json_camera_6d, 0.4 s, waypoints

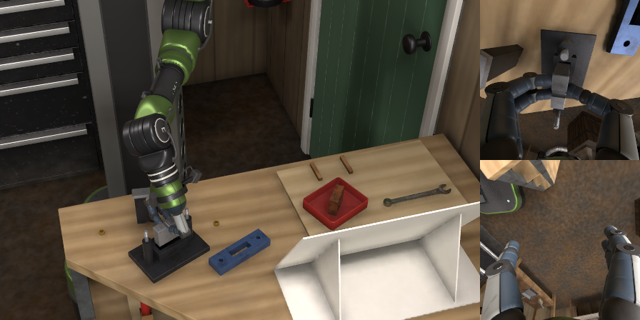R -563 102 1522, 0 74 68, -8 67 -73, 126, tips 0 -75 146, 12 74 147, -12 74 147. L -152 145 1635, -6 68 73, 62 60 -51, 14, tips 0 15 128, 12 -16 130, -12 -16 130. Base. Camera 1285, 0 -74 -67
{"right": {"position": [-0.563, 0.102, 1.522], "rotation": [0.997, 0.057, -0.060, -0.082, 0.674, -0.734], "gripper": 0.126, "thumb": [0.000, -0.075, 0.146], "index": [0.012, 0.074, 0.147], "middle": [-0.012, 0.074, 0.147]}, "left": {"position": [-0.152, 0.145, 1.635], "rotation": [0.781, -0.422, 0.460, 0.621, 0.597, -0.507], "gripper": 0.014, "thumb": [0.000, 0.015, 0.128], "index": [0.012, -0.016, 0.130], "middle": [-0.012, -0.016, 0.130]}, "base": [0.000, 0.000, 0.000]}

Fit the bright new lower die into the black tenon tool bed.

{"right": {"position": [-0.563, 0.102, 1.521], "rotation": [0.997, 0.057, -0.060, -0.082, 0.674, -0.734], "gripper": 0.126, "thumb": [0.000, -0.075, 0.146], "index": [0.012, 0.074, 0.147], "middle": [-0.012, 0.074, 0.147]}, "left": {"position": [-0.151, 0.147, 1.636], "rotation": [0.781, -0.417, 0.465, 0.621, 0.601, -0.503], "gripper": 0.001, "thumb": [0.000, -0.001, 0.119], "index": [0.012, -0.002, 0.122], "middle": [-0.012, -0.002, 0.122]}, "base": [0.000, 0.000, 0.000]}
